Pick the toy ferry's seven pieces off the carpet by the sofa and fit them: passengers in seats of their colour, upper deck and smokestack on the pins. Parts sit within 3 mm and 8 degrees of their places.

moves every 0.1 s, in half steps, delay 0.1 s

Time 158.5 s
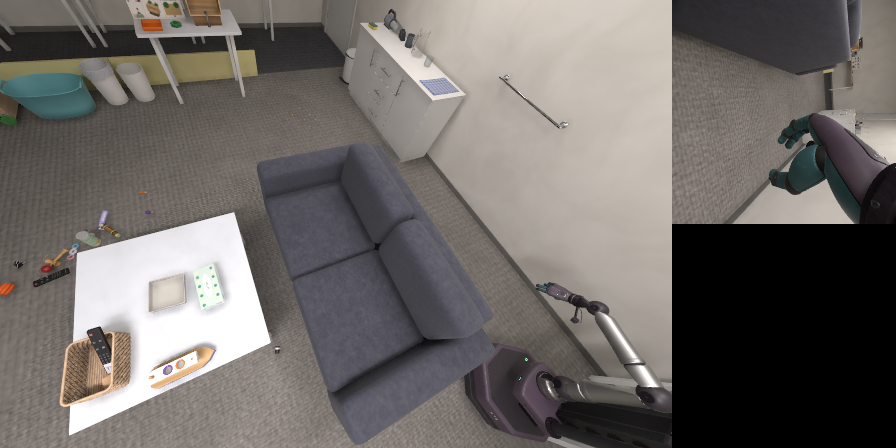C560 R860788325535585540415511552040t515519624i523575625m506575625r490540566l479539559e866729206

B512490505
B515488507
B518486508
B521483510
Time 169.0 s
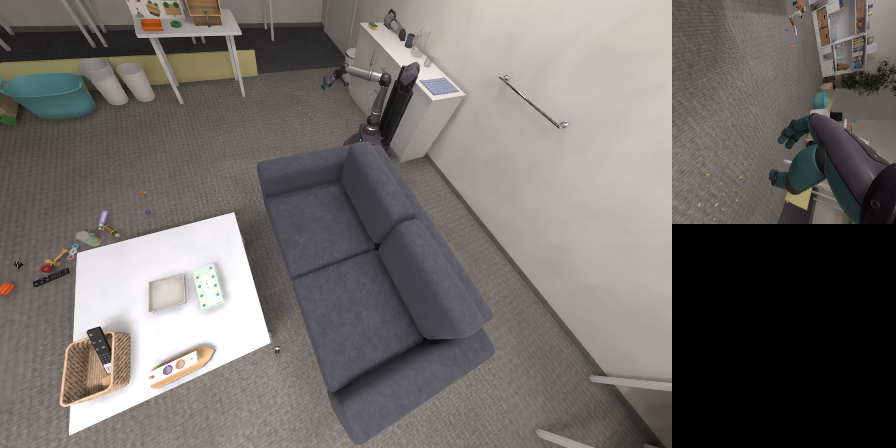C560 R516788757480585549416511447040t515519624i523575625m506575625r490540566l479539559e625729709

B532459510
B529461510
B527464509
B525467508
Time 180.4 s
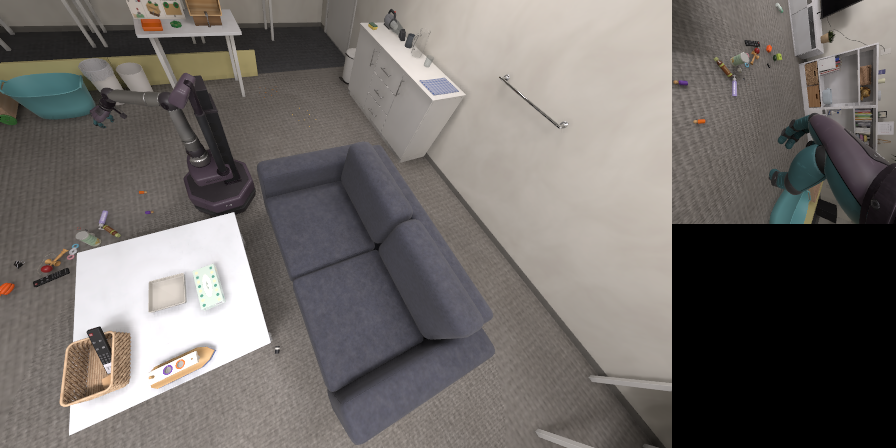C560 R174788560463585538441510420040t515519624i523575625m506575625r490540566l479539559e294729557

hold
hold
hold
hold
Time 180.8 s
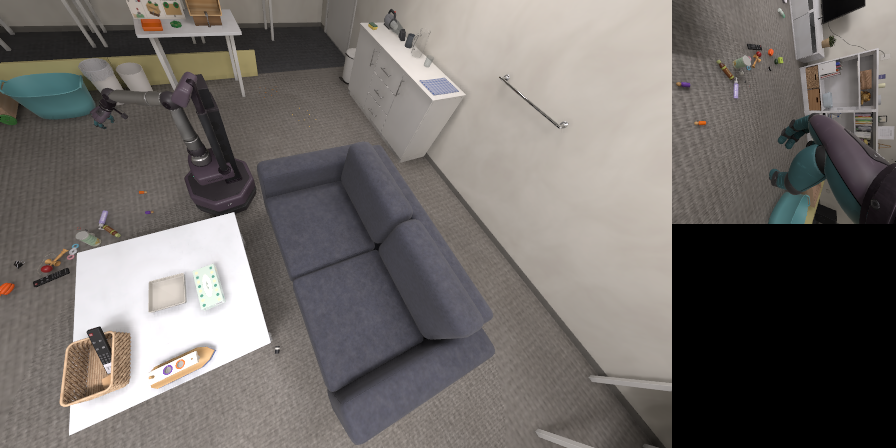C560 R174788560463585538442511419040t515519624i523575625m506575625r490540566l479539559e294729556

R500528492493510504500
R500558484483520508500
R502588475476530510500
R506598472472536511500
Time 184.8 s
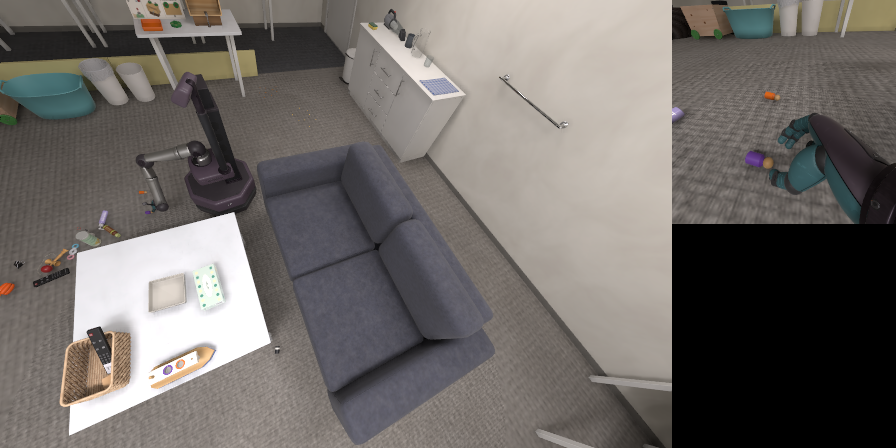C560 R182947501441579482470500595040t515519624i523575625m506575625r490540566l479539559e216834530

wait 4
R500498498
hold
hold
R489516498500498500500t500502500i500499500
R479536497t500507499i500497499m500497499r500500498l500500499
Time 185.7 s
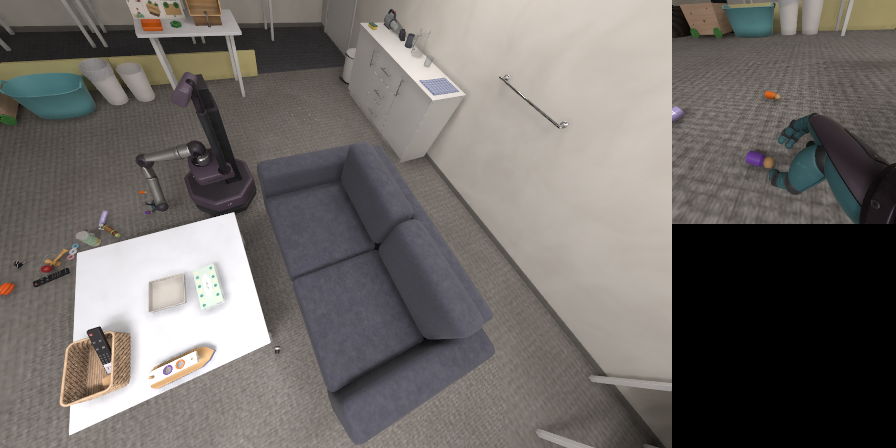C560 R182947501442579481470500595040t515519624i523575625m506575625r490540566l479539559e215833530

R468554495500498502500t500502500i500499500m500499500r500500499l500499500
R465558492500498502500t500506499i500497500m500497500r500500499l500500499
R469550493t500500501i500501500m500500501r500500501l500500501
R476538493t500506500i500497500m500497500r500500499l500500499
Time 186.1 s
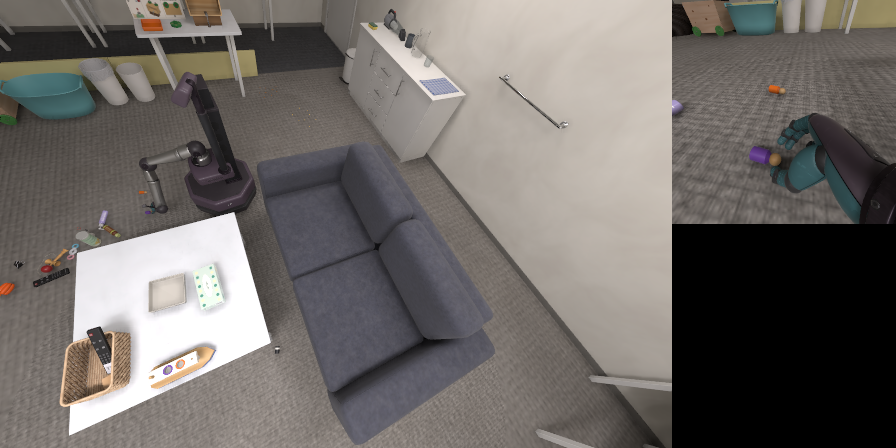C560 R177955500441579481469500595033t515524624i523572625m506572625r490540565l479539559e218840528

R485522497t500500501i500499500m500499500r500500501l500500501
Rt500498500
R498502500
Rt500505500i500496500m500496501
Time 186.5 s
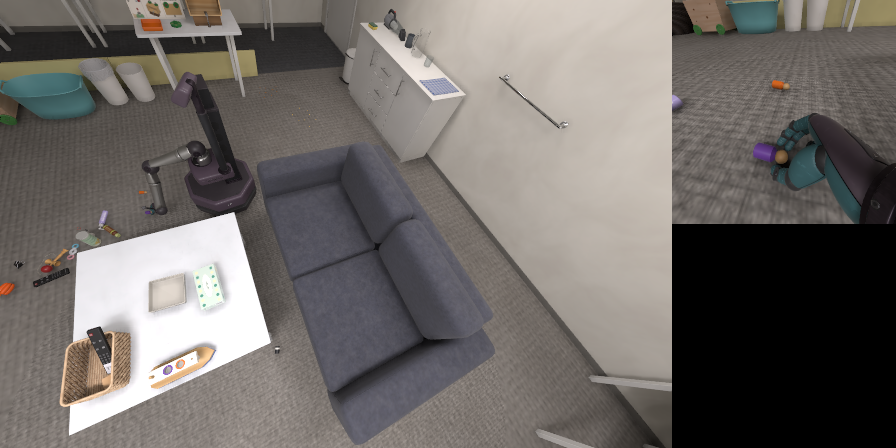C560 R174959499441579481468499595031t515524624i523571625m506570625r490540566l478539559e220845527

Rt500505500
Ri500496500
Rt500504500i500496500m500495500
Rt500504500i500496500m500494500
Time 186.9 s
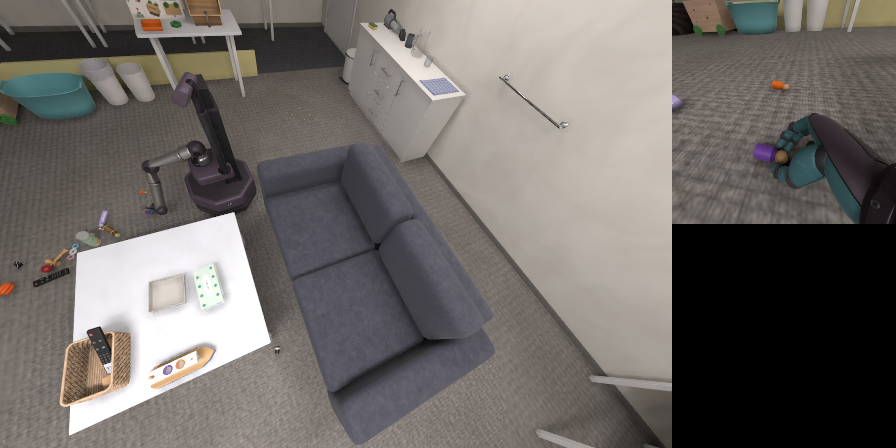C560 R174959499441579481468499595023t515529624i523567625m506568626r490540566l478539560e220845527

Rt500504500i500496500
Rt500504500i500496500m500494500
Rt500499500i500496501m500499500
Ri500496500
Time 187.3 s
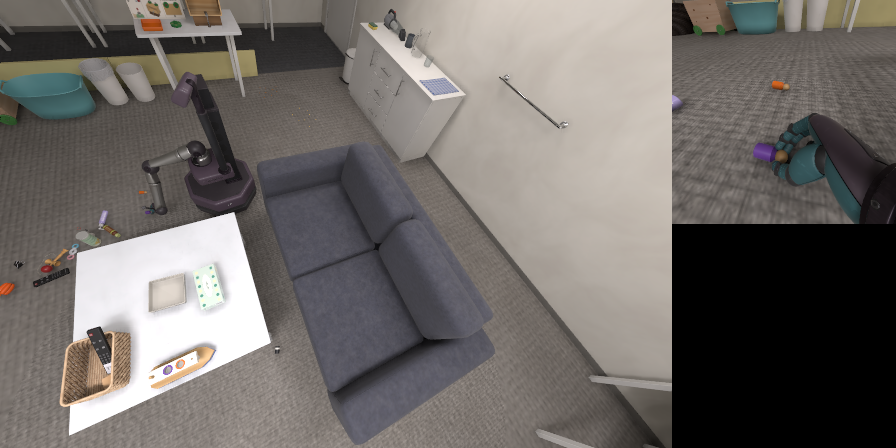C560 R174959499441579481468499595016t515531625i524562625m507564626r490540566l478539560e220845527

Rt500507498i500499499m499496498r500500499
Rt501514496i499498498m499494497r500500497l501500498
Rt501517495i499496498m499492497
Ri499494498r500500497l501500497
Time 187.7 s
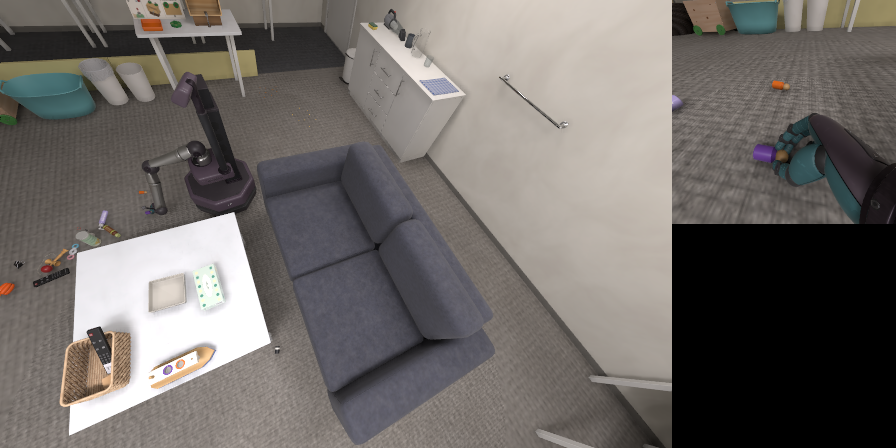C560 R174959499441579481468499595014t515533624i523561625m506564625r490540564l479539559e220845527

Rt501513496m500491497r500500497
Rr500500497l501500497
Rr500500497
hold
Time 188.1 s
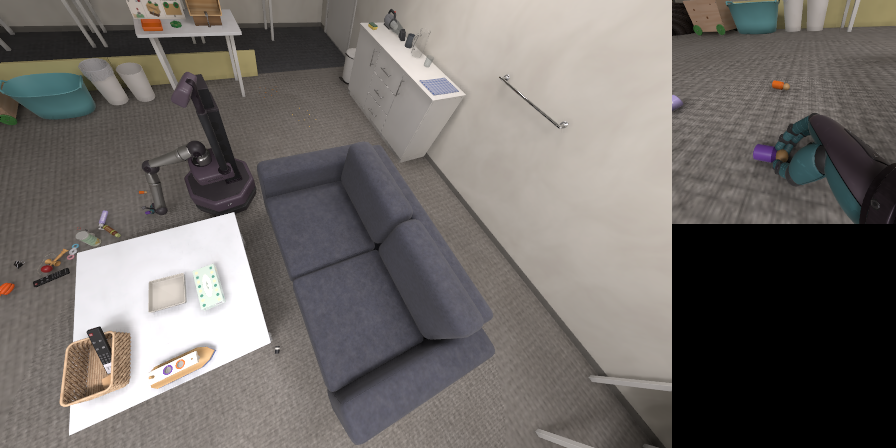C560 R174959499441579481468499595013t515534624i524561625m507564625r490540561l479539555e220845527

Rm499491497r500501497l500500498
hold
R505492497500498500500
R512474491504494501500r499501498l500501498
R523462478513488501500t501511497i499495499m499493498
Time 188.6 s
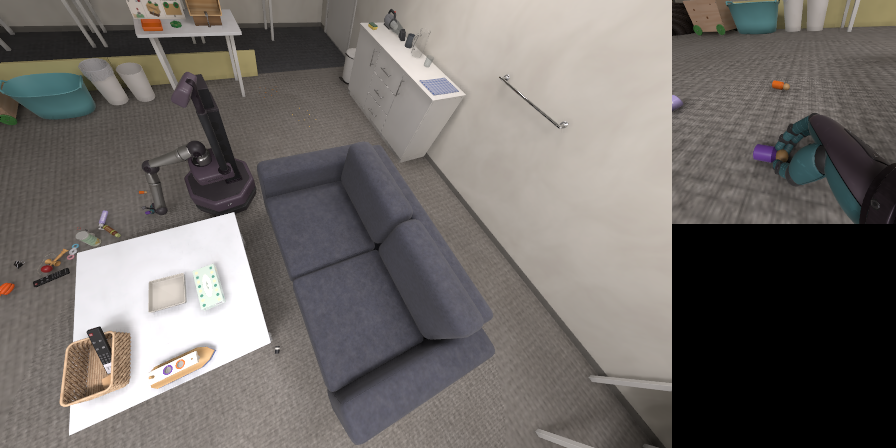C560 R174959499441579481468499595013t515534624i524561625m507563625r491541558l479539553e220845527

R532460463521478501500t501509498i499497499
R534458453529470501500m500494498r500502499l500501499
R525446449531464501500e507466459
R508428449532462503500
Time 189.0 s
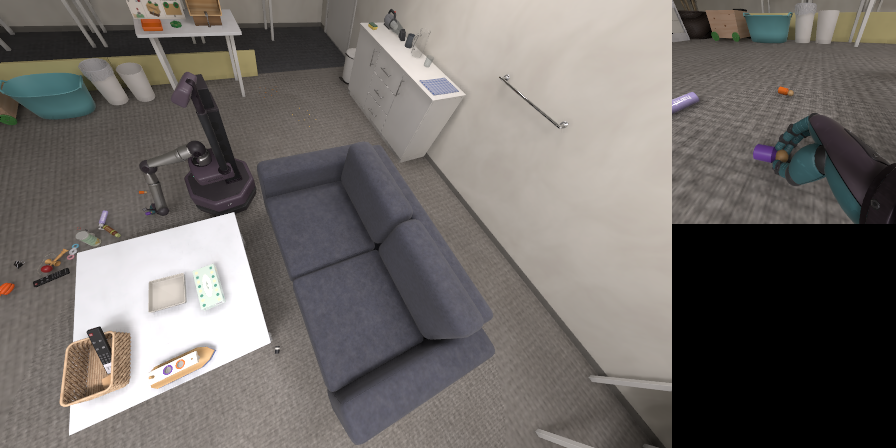C560 R179952493443581483456488589014t516533625i523561625m506563626r490542556l478541551e220839520

R496416450531462501500
R487408448531460501500
R483402448531460501500
R483398447529460501500
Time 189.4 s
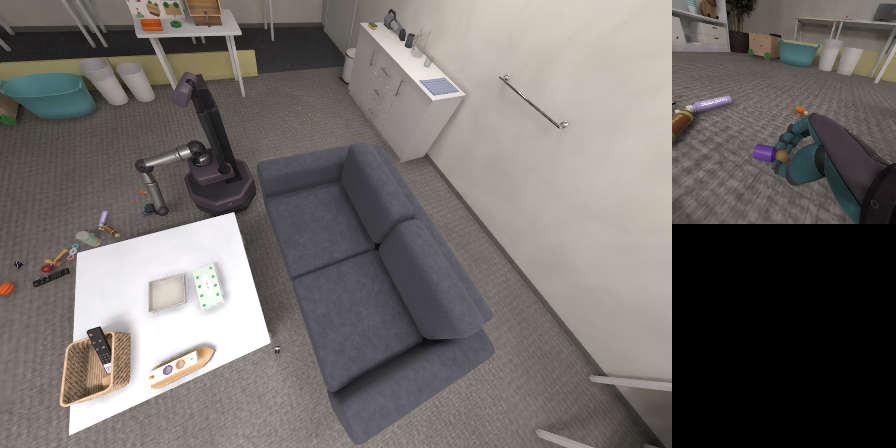C560 R179941486446583485440474576014t516533625i523561625m506563626r490543556l478541551e220830517

R481394447530460503500
R479392447530460505500
R479388445531460507500
R477384446529462509500
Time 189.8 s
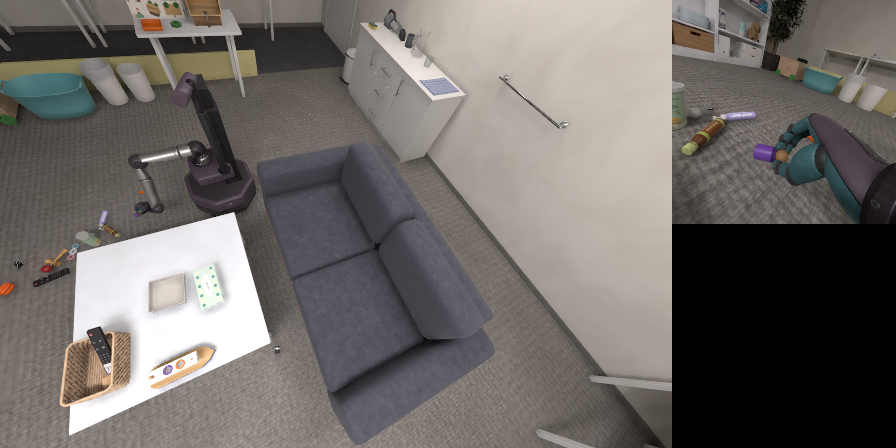C560 R177924477448585488425462555014t516533625i523561625m506563626r490543556l478541551e221815513

R476380444527462510500t500509497l500501500
R476378444526460512500
R474376444525460517500e523410501
R474374444523460519500
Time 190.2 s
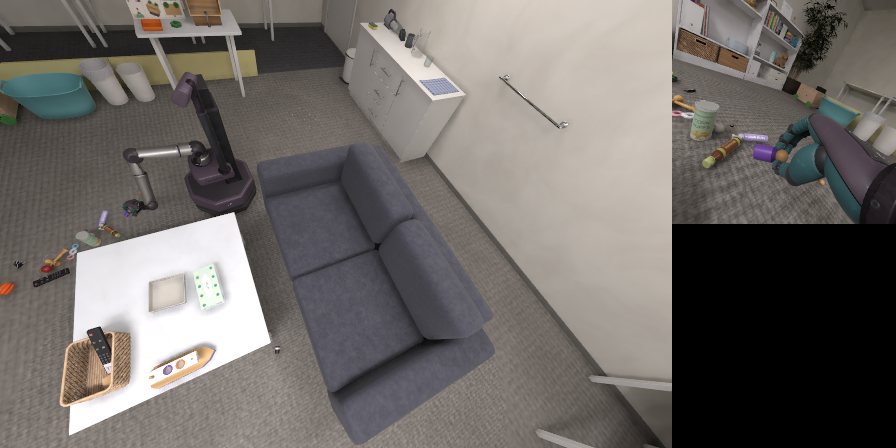C560 R173904468446584490418451530014t515533624i523561625m506563626r490543556l478542551e224799510

R472372445522460522500
R472374445523460519500
R472376443523460519500
R473382441525462519500
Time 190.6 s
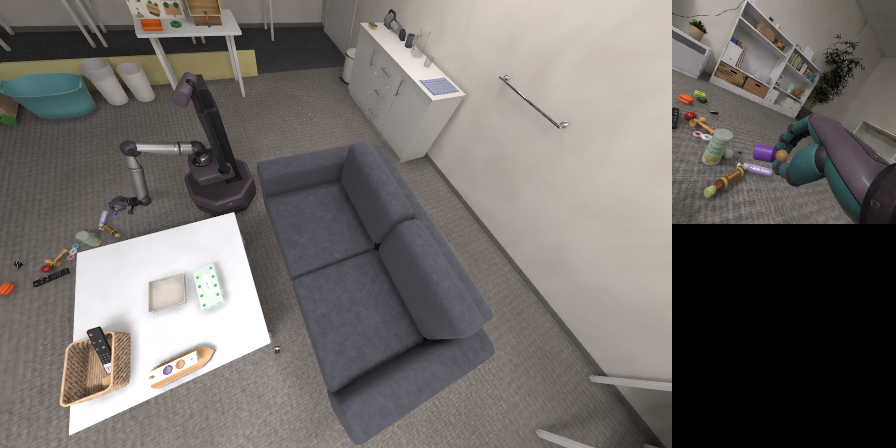C560 R168884459440579487420439503014t515533624i523561625m506563626r490543556l478542551e229784511

R473386439525462519500
R475392438527462518500
R474398436528462516500
R476406436532464515500t499510497i500496499
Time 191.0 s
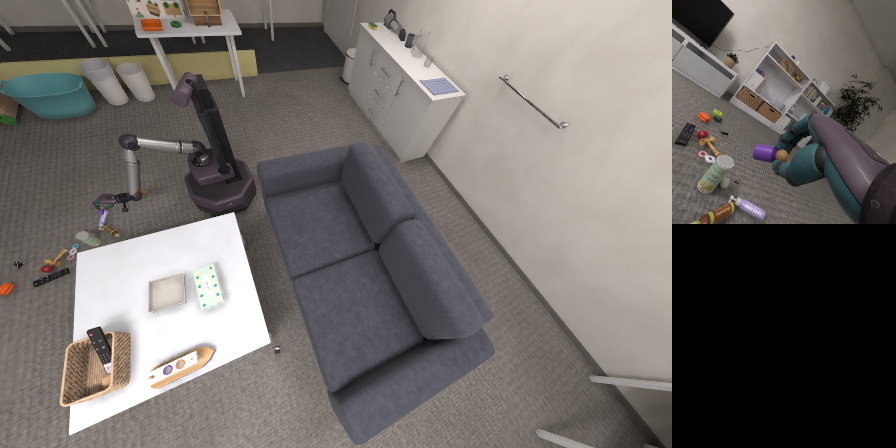C560 R163865448435574485429433477014t515533624i523561625m506563626r490543556l478542551e234773512

R478410433532466513500e525462508
R480414433534466512500
R482418432534466512500t500509497i499497499
R482424432536466512500t501511497m500493497
